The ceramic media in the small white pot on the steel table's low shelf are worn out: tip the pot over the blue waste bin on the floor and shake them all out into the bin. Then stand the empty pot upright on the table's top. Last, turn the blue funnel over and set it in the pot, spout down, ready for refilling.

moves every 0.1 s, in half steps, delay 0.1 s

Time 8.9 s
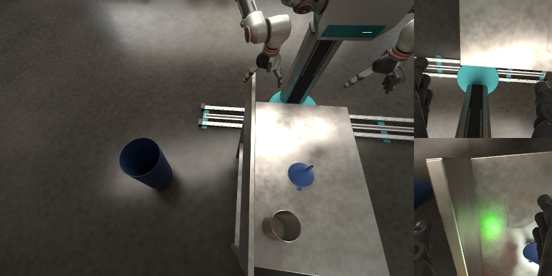C563 R555660400500600500599500488126t500425645i523574647m500574647r477574647e530587478 L660658386500600500401500512126t500576645i523426647m500426647r477426647e742611389

hold
R494494501498496500500 L503492508
R481486503496488499500 L505478523
R467478507494480499500 L505462539
R454472510494474497500 L503448551
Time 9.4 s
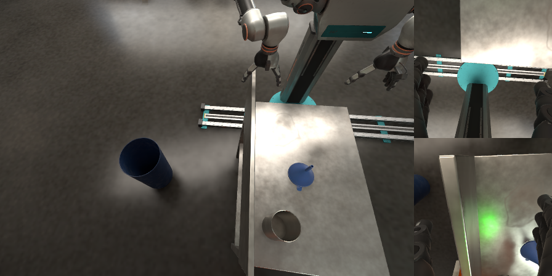C563 R553657400501600498600499495126t500425645i523574647m500574647r477574647e529589480 L661655389500600500401500512126t500576645i523426647m500426647r477426647e743610389

R448466511492468497500 L504440557
R444464510490466499500 L507436562
R442462510490466501500 L509434566e498450516
R442460510490464503500 L509432568e501432524
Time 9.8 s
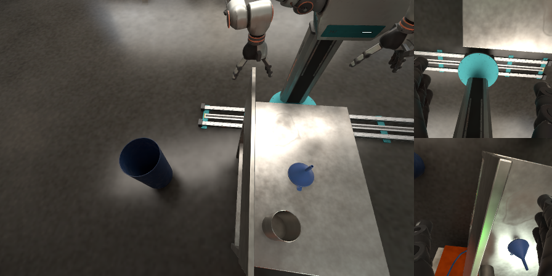C563 R541650402504600492598498519126t500425645i523574647m500574647r477574647e524595488 L662642402499600499401500512126t500576645i523426647m500426647r477426647e743602391

R442460510490464503500 L509432568e500432526
R442462510490466503500 L507432566
R440462510490466503500 L507432566
R440462510487466504500 L507432566
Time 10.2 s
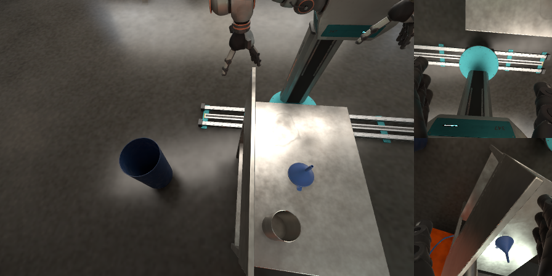C563 R528641405506599484590501544126t500425645i523574647m500574647r477574647e522601494 L664627417500600499401500512126t500576645i523426647m500426647r477426647e743589396

R442462510487466504500 L509432564e499438536
R442460510489466505500 L509432566e504430545
R448462509489468505500 L507438562e499444538
R456470508489474505500 L505448549
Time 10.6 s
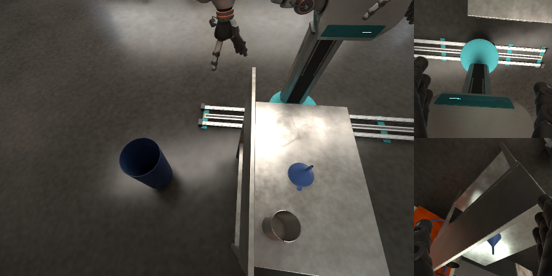C563 R515633407510597477575508566126t500425645i523574647m500574647r477574647e521605497 L666612431500600499401500512126t500576645i523426647m500426647r477426647e743576404

R465480503493480505500 L503462535
R476486501495486505500 L503474525
R486490500 L502486514
R496494501498498502500 L503494507
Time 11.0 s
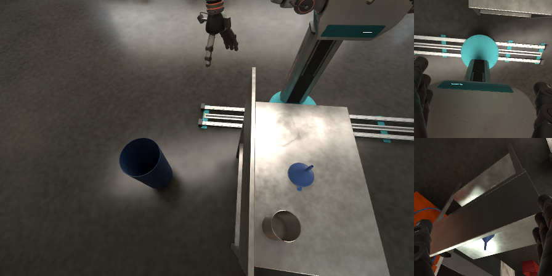C563 R509628408510596474565514575126t500425645i523574647m500574647r477574647e521605497 L667605438500600500401500512126t500576645i523426647m500426647r477426647e741569408

hold
R500500500500500500500
hold
hold
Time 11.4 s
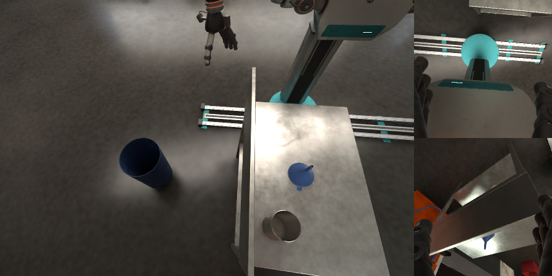C563 R508628408510596473564514575126t500425645i523574647m500574647r477574647e521605498 L667604439500600500401500512126t500576645i523426647m500426647r477426647e741569409

R500502500
R500506500e498510498 L500506500e500504502
R500514500e498518498 L500514500e500514502
R500524500e500524498 L498524500e500524502
R500532500e500532498 L498532500e500534500
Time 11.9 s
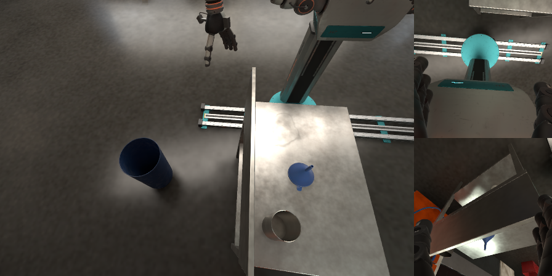C563 R508630408510596473564514575126t500425645i523574647m500574647r477574647e521607497 L667606439500600500401500512126t500576645i523426647m500426647r477426647e741570409

R500540500e500540498 L500540500e500540500
R500548500e498546500 L500548500e500544498
R500552500e498548502 L500552500e501546496
R500548500e500544500 L500546500e500544498
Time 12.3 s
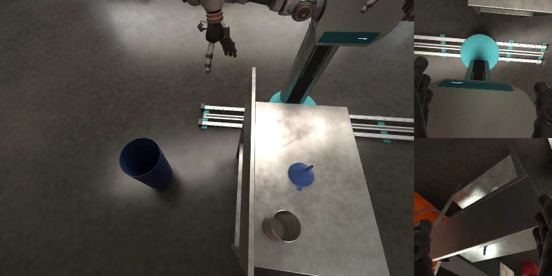C563 R508638408510596473564514575126t500425645i523574647m500574647r477574647e521616497 L667615439500600500401500512126t500576645i523426647m500426647r477426647e741579409

R500544500e500544500 L500544500e500544500
R500542500e500544498 L500542500e500542500
R500542500e500542498 L500542500e500542500
R500542500e500542500 L500542500e500542500
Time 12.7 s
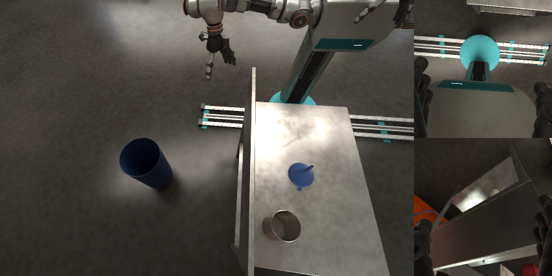C563 R508649408510596473564514575126t500425645i523574647m500574647r477574647e520626497 L667625439500600500401500512126t500576645i523426647m500426647r477426647e741589408

R500540500e500540498 L500540500e500542500
R500540500e500540498 L500540500e500542500
R500544500e500542500 L500544500e500542500
R500542500e500542500 L500542500e500542500
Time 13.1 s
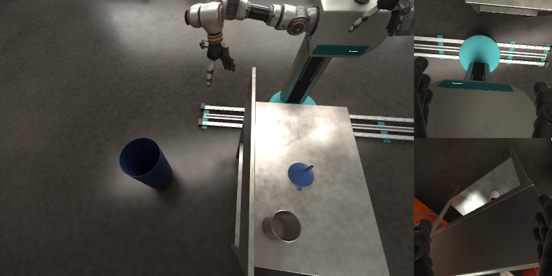C563 R508658408510596473564514575126t500425645i523574647m500574647r477574647e520635497 L667634439500600500401500512126t500576645i523426647m500426647r477426647e741598408

R500540500e500542498 L500540500e500542500
R500542500e500542500 L500542500e500542500
R500544500e500542500 L500544500e500542500
R500542500e500542500 L500542500e500542500
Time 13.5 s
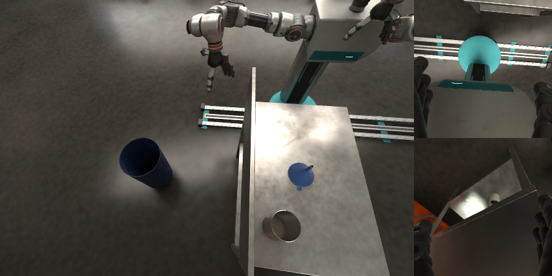C563 R508667408510596473564514575126t500425645i523574647m500574647r477574647e520644497 L667643439500600500401500512126t500576645i523426647m500426647r477426647e741607408

R500540500e500540498 L500540500e500542500
R500542500e500542500 L500542500e500542500
R500542500e500542500 L500542500e500542500
R500540500e500540500 L500540500e500540500
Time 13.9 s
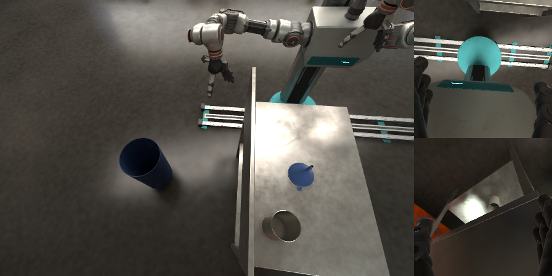C563 R508676408510596473564514575126t500425645i523574647m500574647r477574647e520654497 L667653439500600500401500512126t500576645i523426647m500426647r477426647e741616408

R500540500e500538500 L500540500e500540500
R500540500e500540498 L500540500e500540500
R500536500e500538498 L500536500e500540502
R500530500e502534498 L500530500e499538504
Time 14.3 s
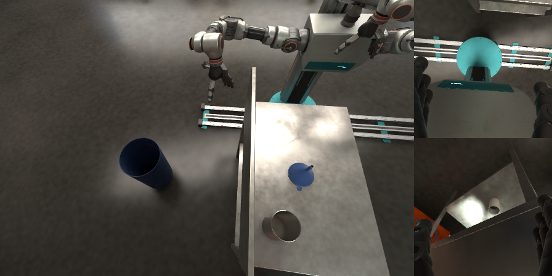C563 R508685408510596473564514575126t500425645i523574647m500574647r477574647e520663497 L667662439500600500401500512126t500576645i523426647m500426647r477426647e741625408

R500522500e502526498 L500522500e499528504
R500514500 L500514500e500516502
hold
hold
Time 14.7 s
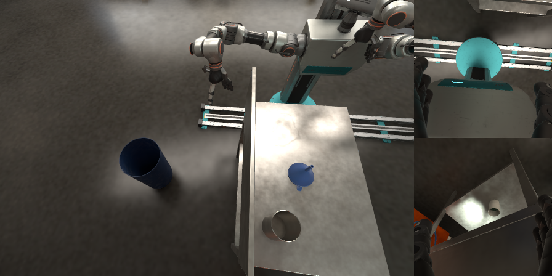C563 R508690408510596473564514575126t500425645i523574647m500574647r477574647e521668497 L667666439500600500401500512126t500576645i523426647m500426647r477426647e741631409

hold
hold
B500498501
B500492506
B500483513
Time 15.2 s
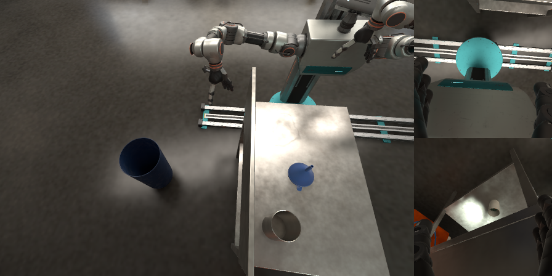C563 R508690407510596473564514575126t500425645i523574647m500574647r477574647e520668497 L667667439500600500401500512126t500576645i523426647m500426647r477426647e741632409

B500472520
B499462527
B498453534
B497446539
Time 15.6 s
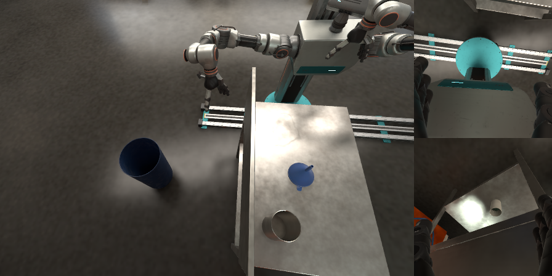C563 R502690398512596474559514580126t500425645i523574647m500574647r477574647e510668489 L658667440500600500400500505126t500576645i523426647m500426647r477426647e735632414

B495441543
B493437546
B490435548
B487435548
